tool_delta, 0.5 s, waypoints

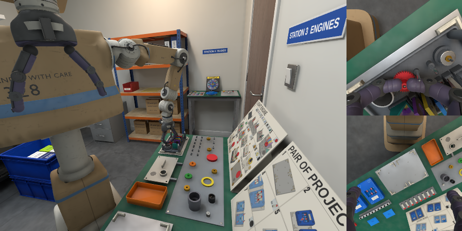R -228 59 319, 0 100 0, 75 0 66, 126, tips 0 -74 146, 0 74 147. L -54 488 851, 1 100 0, 75 -1 66, 4, tips 0 11 129, 0 -10 130. Base. Camera 1287, -2 34 94, 100 7 0

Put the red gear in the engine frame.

R500500500500500500500 L500500500500500500509t500504500i500495500 B500500500
